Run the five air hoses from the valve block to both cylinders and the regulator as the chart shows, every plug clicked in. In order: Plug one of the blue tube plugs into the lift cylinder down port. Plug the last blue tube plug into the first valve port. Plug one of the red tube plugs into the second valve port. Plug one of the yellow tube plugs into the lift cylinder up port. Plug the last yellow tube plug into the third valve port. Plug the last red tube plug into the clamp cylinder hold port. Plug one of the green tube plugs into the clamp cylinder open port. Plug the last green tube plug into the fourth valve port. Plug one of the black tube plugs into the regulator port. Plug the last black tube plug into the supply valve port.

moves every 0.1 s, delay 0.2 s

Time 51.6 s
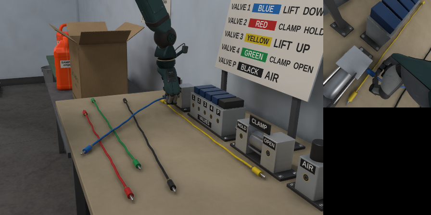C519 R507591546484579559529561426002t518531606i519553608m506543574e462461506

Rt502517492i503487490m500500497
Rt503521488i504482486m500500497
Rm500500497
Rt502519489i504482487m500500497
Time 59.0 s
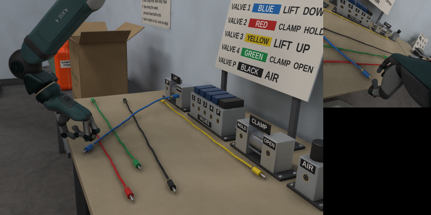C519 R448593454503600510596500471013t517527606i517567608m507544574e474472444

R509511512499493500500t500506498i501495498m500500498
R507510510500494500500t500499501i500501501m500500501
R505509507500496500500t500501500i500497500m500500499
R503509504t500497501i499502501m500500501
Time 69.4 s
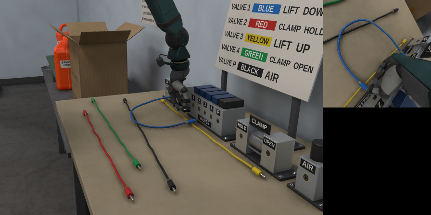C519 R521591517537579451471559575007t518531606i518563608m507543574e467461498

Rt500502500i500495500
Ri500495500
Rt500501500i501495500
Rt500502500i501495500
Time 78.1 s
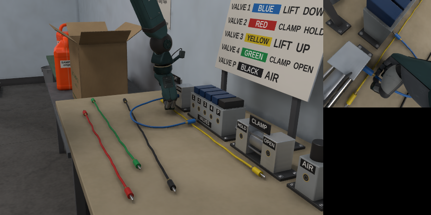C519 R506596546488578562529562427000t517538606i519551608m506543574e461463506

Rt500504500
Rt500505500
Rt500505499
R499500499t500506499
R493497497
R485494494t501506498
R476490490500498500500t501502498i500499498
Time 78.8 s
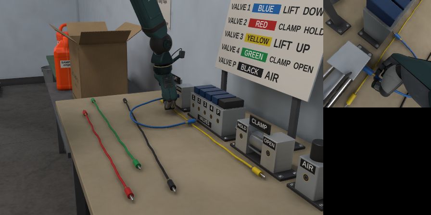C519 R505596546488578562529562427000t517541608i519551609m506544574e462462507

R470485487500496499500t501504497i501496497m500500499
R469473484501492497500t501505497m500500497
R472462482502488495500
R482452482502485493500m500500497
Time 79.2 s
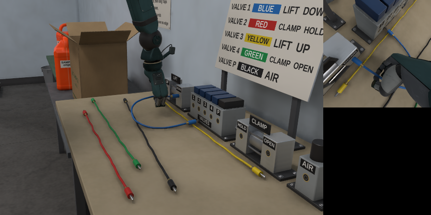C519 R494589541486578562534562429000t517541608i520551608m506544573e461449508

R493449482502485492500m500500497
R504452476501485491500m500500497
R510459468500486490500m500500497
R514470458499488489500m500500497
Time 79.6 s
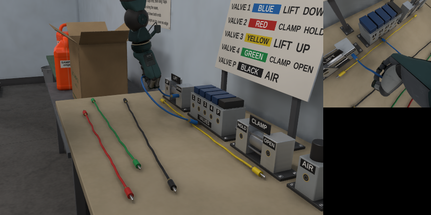C519 R491570533482578560555559440000t517541608i520552608m506544570e461428503

R516481451498489488500m500500497
R518492446497490487500
R519499445496490486500
R519504446494490486500t501505496
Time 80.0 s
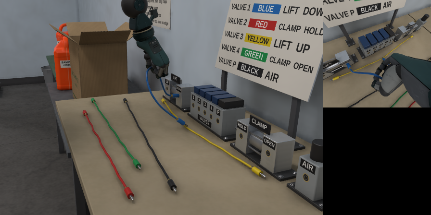C519 R497562515486582555573547450000t517541608i520551608m506545568e464420490

R519508446493490486500m500500499
R519512447492491486500
R519515448491492487500
R518520450490493488500
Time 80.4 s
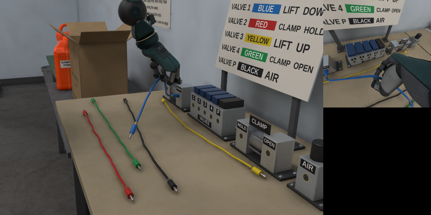C519 R505565493495589545587526458000t518540608i520551608m506544566e471424476

R517524451489494489500
R517529454489495490500
R516534457490496492500
R513540464492498494500
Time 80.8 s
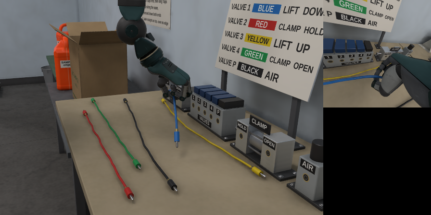C519 R513575473505595532593507464000t518541607i520551608m506544566e476436463

R510544472494499496500
R506542481497501498500
R504536487499502499500
R502527492
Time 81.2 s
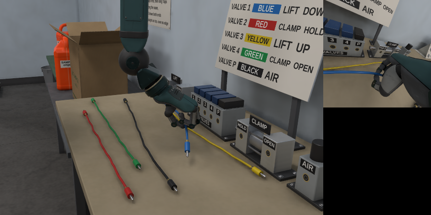C519 R518592462510597524594498466000t517541607i520551608m506544566e477454456

R501518496
R500509498
R500503499
hold
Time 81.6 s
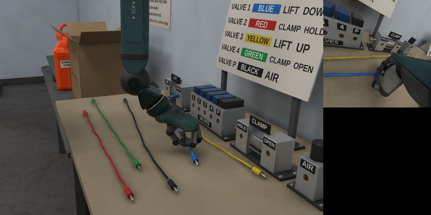C519 R518600460511597523594498465000t517541607i520551608m506544566e477463454

hold
hold
hold
hold
hold
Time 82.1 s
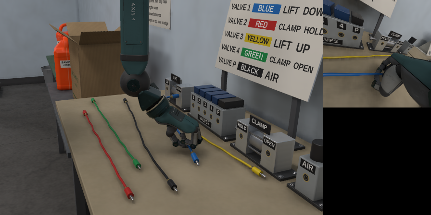C519 R518600460511597523594498465000t517541607i520551608m506544566e477463454

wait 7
Rt501504498i500497498
Rt500498499i499503499m500499503
Rt500490501i498511500m500500506
Rt500487501i498514500m500500503
Rt500489501i498514500m500500503
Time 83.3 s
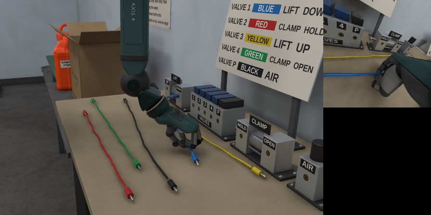C519 R518600460511597523594498465000t517538607i519555607m506544569e477463454

Ri499510499m500500503
Rt500498499i499503500m500500504
Ri500499500
Rm500500501
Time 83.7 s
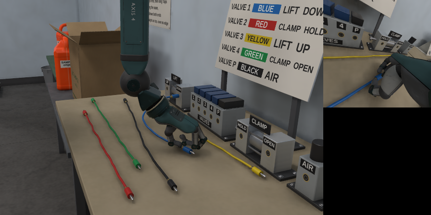C519 R518600460511597523594498465014t517528607i517569607m506544573e477463454

hold
R500497499
R499489498
R498480496497497500500
R499475493491491500500
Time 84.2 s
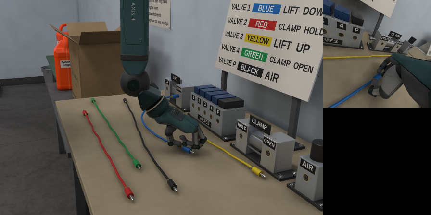C519 R518599459511597523594498465013t517527607i517567608m506544574e477461454

R500475489486485501500
R503478483481481502500
R505484477478478503500
R506489474477477503500
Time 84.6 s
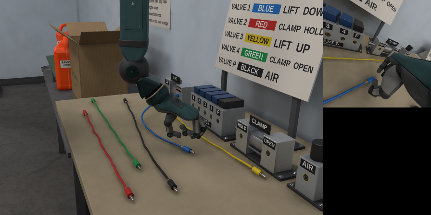C519 R518590455508599510598494479013t517527607i517567608m506544574e477451452

R507494474479479503500
R507498475482483502500
R506504479487488502500
R504510489492493501500
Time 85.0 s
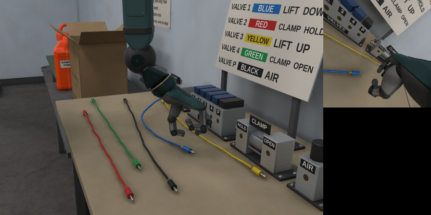C519 R520586444506598482599497512013t517527607i517567608m506544574e477447447

R503511498496496500500
R501507501499498500500
hold
hold
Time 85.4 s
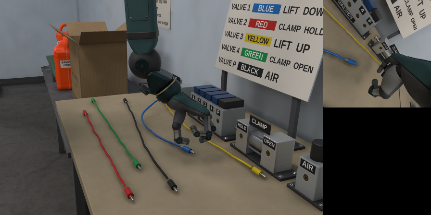C519 R522589440507596472598499522013t517527607i517567608m506544574e477451446

hold
hold
hold
hold
R499493502
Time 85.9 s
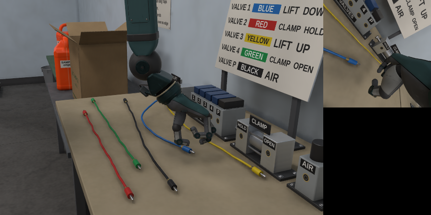C519 R522589440507596473598499522013t517527607i517567608m506544574e477451446

R498488505499498500500
R496491514496492499500
R494499522493487498500
R494504525492485497500
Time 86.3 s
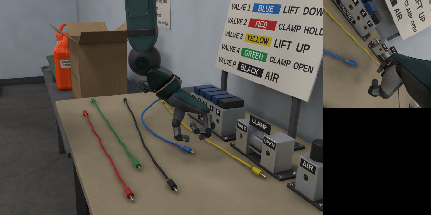C519 R521586442508595471596499526013t517527607i517567608m506544574e477448448

R494507524492486497500
R495507520495489498500
R496506516497493499500
R498503509
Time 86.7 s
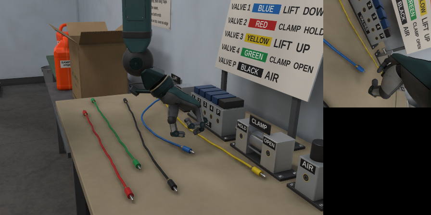C519 R519588451518591464590500544013t517527607i517567608m506544574e477451455

hold
hold
hold
hold
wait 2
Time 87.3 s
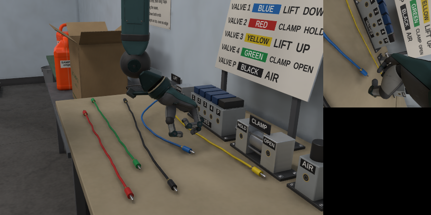C519 R519589454519591463588500547013t517527607i517567608m506544574e477452456

R501506503
R502513505500499501500
R501517506
R502516506500499500500
R501514506
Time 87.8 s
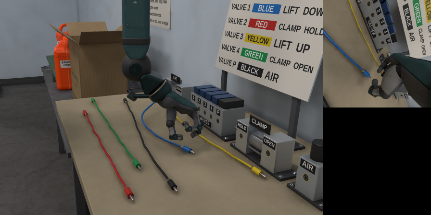C519 R519593455519591464588501547013t517527607i517567608m506544574e477456457

R501513504
R500512502500500500500
R500512501
R500509501
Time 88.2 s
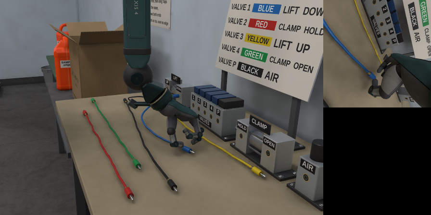C519 R519599456519591464588500548013t517527607i517567608m506544574e477461458

R500507501t500501500i500499500
R500504500501502501500t500503499i500497499m500500499
R500502500503503501500t501504500i501496500m500499500
R500501500504504502500t501505498i501495498m500500499
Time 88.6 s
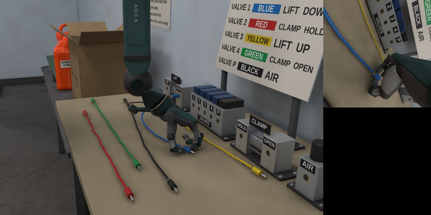C519 R519602457519592465588500548012t517528606i517566607m506544574e477464458

R500501500504504502500t501510496i502490496m500500497
R500501500502503501500t502517492i503485492m500500497
Rt502515493i503486493m500500497
R500500500t501510496i501489496m500500497
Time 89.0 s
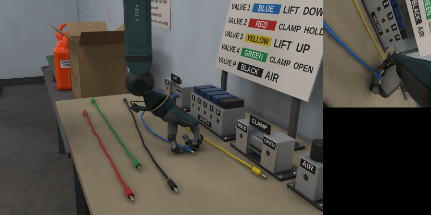C519 R519602457515594468590500543001t518536604i519560605m506544571e477464458

Rt500507497i498491496m500500497
Rt502509496i496490495m500500497
Rt502512494i501487493m500500497
Rt503514492i503486491m500500497
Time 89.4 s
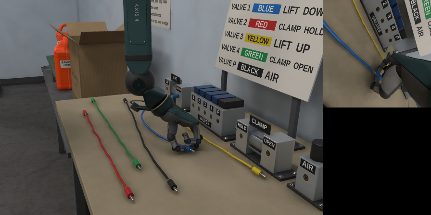C519 R519602457515594468590500543000t517536604i519559606m507544568e477464458

Rt502515492i503485491m500500497
Ri503484491
Rt502512495i503487493m500501498
Ri502487494
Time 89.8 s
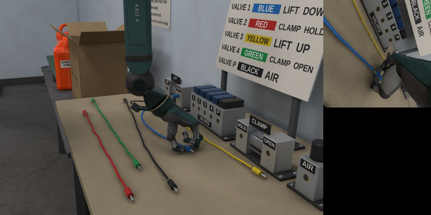C519 R519602457515594468590500543000t518537604i519559606m507544564e477464458

Rt502514494i502485492m500501499
Rt502516492i503484490
R500501499t502518490i504482488
hold
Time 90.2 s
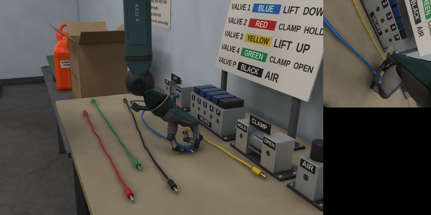C519 R520602457515594468590500543000t518537605i520559607m507545563e477464458

Rt503517491
hold
R500494499
R500484500499499501500
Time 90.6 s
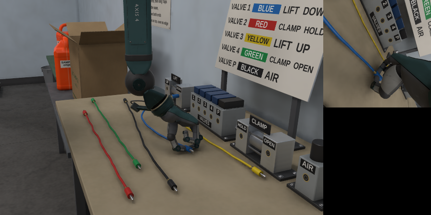C519 R519602457515594468590500543000t518537604i518559607m507545563e477464458

R500472504497495503500t502514493i503484490
R500465510494491505500t501510496i502488493m500501499
R499462521491484507500t501507498i502490495
R499463530489479509500t501509496i502489493m500500499
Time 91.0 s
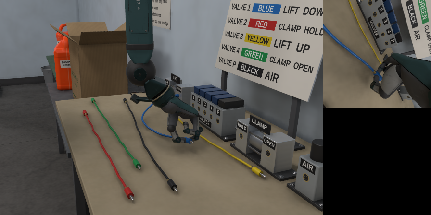C519 R519592459514593465587505549000t518537605i518559607m507545563e477453460

R498470538488475510500t501512494i503487492
R498479542488473510500t501514492i503485490
R497488544488472509500t502516491i504483489m500500501
R497494545488472509500t502518490i504482488
